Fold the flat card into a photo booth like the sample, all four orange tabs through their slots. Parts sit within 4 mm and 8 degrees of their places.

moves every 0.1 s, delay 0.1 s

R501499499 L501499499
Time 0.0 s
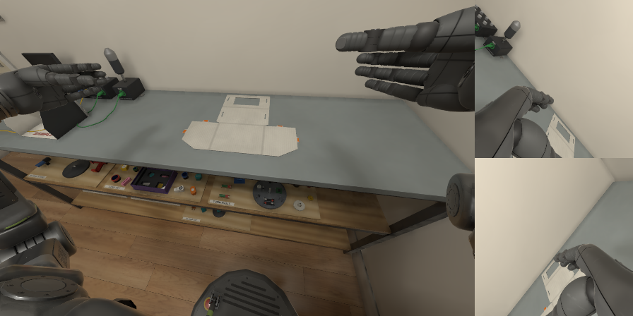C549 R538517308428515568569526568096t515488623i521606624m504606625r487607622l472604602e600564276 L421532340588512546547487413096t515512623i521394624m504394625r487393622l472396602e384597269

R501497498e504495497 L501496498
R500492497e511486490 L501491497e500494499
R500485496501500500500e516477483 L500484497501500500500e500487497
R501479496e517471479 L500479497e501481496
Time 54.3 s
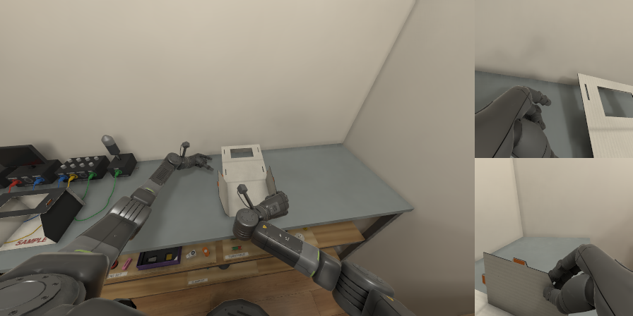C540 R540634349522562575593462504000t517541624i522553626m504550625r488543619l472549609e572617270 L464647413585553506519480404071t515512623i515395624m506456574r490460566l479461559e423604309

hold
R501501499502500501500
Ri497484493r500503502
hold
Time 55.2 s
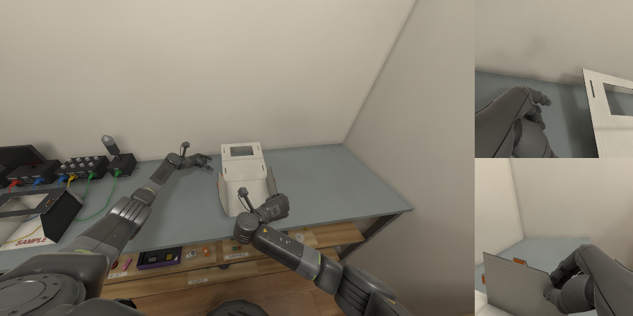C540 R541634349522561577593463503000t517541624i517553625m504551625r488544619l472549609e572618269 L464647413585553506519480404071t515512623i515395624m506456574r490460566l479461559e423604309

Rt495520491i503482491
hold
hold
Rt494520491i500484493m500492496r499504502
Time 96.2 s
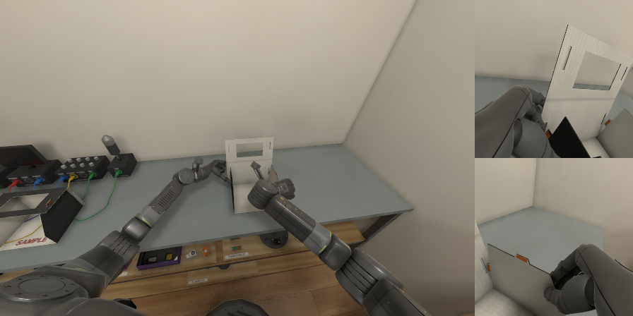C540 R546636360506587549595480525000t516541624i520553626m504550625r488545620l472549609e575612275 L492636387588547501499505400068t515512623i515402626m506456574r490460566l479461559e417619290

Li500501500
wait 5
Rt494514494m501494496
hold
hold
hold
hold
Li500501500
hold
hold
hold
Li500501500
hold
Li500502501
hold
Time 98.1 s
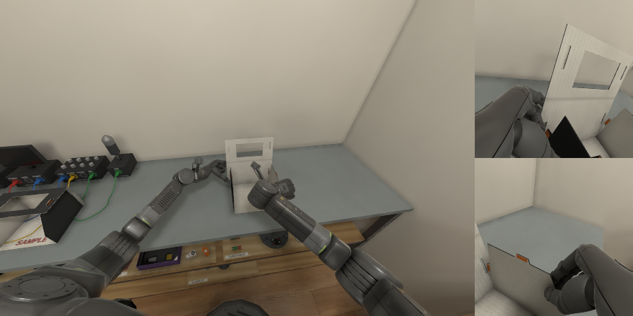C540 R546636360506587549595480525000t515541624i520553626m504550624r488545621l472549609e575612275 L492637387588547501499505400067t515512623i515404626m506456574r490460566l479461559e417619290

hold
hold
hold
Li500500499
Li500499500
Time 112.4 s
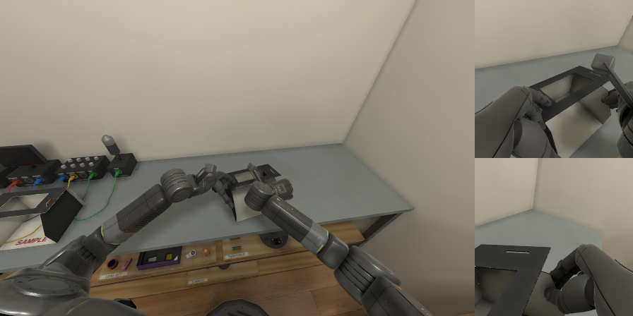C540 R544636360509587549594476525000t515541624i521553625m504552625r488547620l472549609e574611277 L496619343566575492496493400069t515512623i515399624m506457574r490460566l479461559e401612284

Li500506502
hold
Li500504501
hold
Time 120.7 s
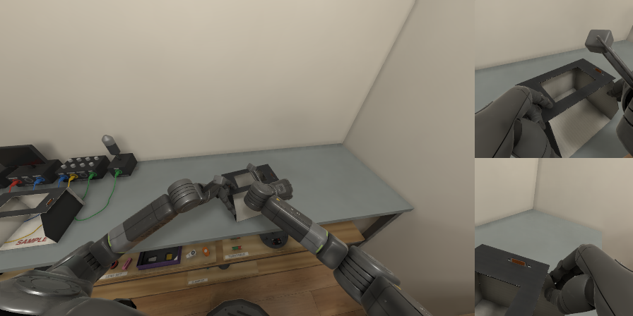C540 R544636360509587549594476525000t515541624i521553625m503552625r488547620l472549609e574611277 L497625342560580498500498400068t515512623i516401625m506457574r490460566l479461559e404616282

Li498504501
Li498505501
hold
Li498506501
Li499506501
hold
Li499507501
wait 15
Rr500501500
hold
hold
hold
hold
hold
hold
hold
hold
hold
hold
hold
hold
hold
Rt498511496i499491496m502491495r500501501 L502500499
R501504499t499505498i500496498m501496498r500501500 L501497499
Rt500499500i500501500m499500500r500501500 L501492499
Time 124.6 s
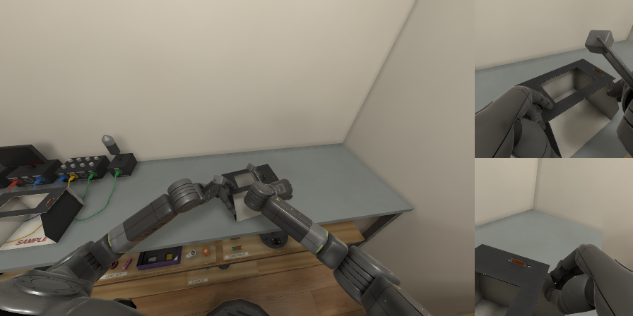C540 R544636360509587549594476525000t515541624i520553625m503552625r488548620l472549609e574611277 L497625342560580498500497400067t515512623i515404626m506457574r490460566l479461559e404616282

R501503499m499501500l500501500 L500488499
R501501499t500498500i500502500m500502500r500502500l500502500 L499484499i500492499
R502497497t500498500i500502500m500502500r500503500l500503500 L496481498i500488498
R507488486t500496500i500504500m500504500r500505501l500505500 L485478495i501488497e483484502
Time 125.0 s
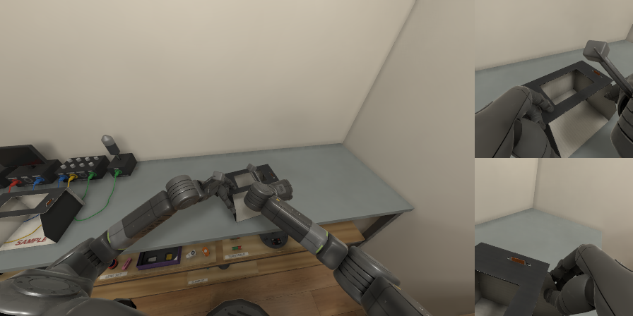C540 R544637359509587549594476525001t515538624i521555625m503554625r488549620l472550609e574611276 L497621341560580497500496400067t515512623i514403626m506457574r490460566l479461559e403614284

R513478474t500497500i500503500m500504500r500507501l499505500 L473477490
R519474467t500493500i500507500m501509500r500510501l500515500 L466481486
R523477467t500488500i500512500m501513500r500514501 L466487483
R526481471t500484500i500516500m501515500r499518501l500517500 L470492482
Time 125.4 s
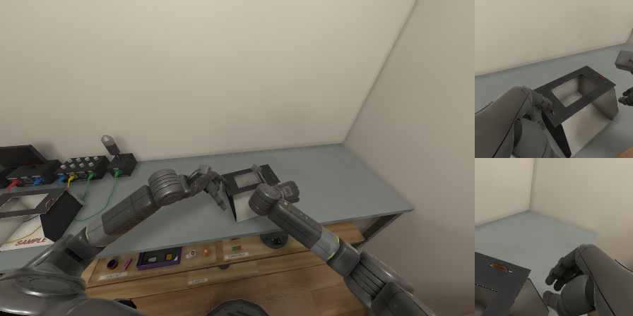C540 R549629350509587549594476525013t515533624i521560625m503561625r488558621l471561609e583612271 L486613337560580497500496400069t515512623i515399625m506457574r490460566l479461559e390604279

R527485475t500481500i500518500m501516500r500519501l500518500e522505482 L473494483
R519490484t500482500i500517500m500517500r500520500l500518500e512506486 L484497488
R509496493t500488500l502511500
Rm500507500l502505500
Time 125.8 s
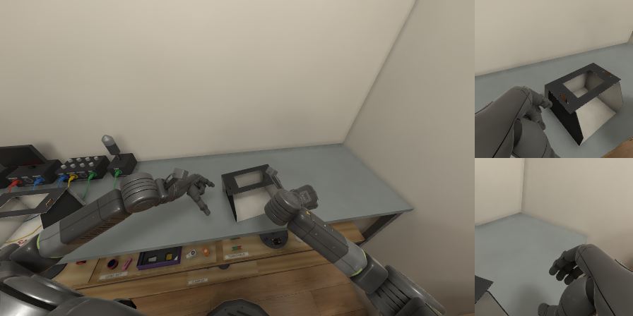C540 R558624342509587549594476525055t515511624i521582625m504581625r488582622l472583610e589614266 L477611332560580497500496400069t515512623i515399625m506457574r490460566l479461559e382597272

Rl501503500
Rl500503500
hold
R501500499 L501498499
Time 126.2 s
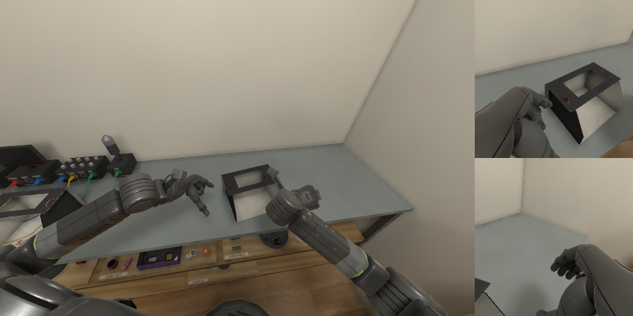C540 R558624342509587549594476525062t515508624i521585625m504585625r488586621l473588609e589614266 L477611332560580496500496400069t515512623i515399625m506457574r490460566l479461559e382597272

hold
L501498499
L501499499
hold
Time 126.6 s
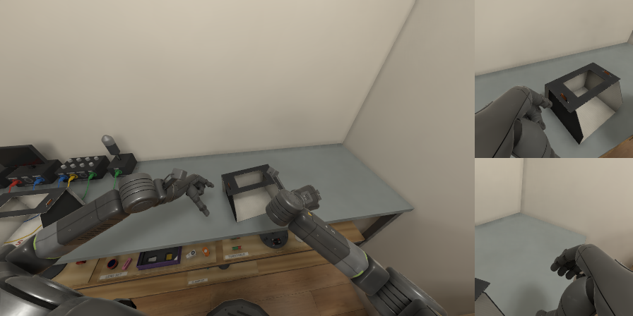C540 R558624342509587549594476525062t515508624i521585625m504585625r488586621l473588610e589614266 L477611332560580497500496400069t515512623i515399625m506457574r490460566l479461559e382597272

hold
hold
hold
hold
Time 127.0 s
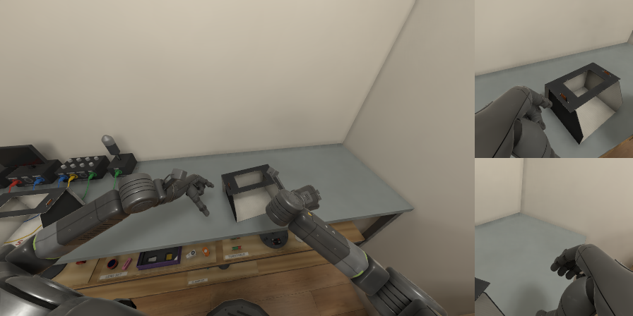C540 R558624342509587549594476525062t515508624i521585625m504585625r488586621l473588610e589614266 L477611332560580497500496400069t515512623i515399625m506457574r490460566l479461559e382597272

hold
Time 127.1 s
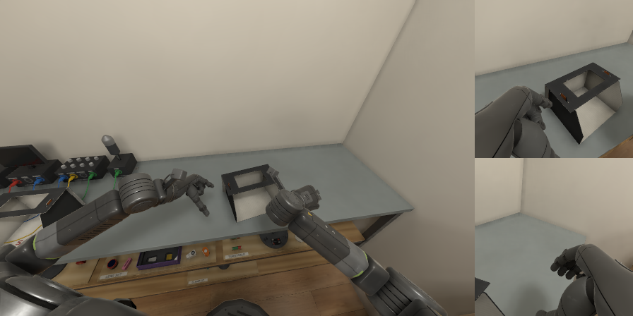C540 R558624342509587549594476525062t515508624i521585625m504585625r488586621l473588610e589614266 L477611332560580497500496400069t515512623i515399625m506457574r490460566l479461559e382597272

hold
hold
hold
hold
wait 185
done
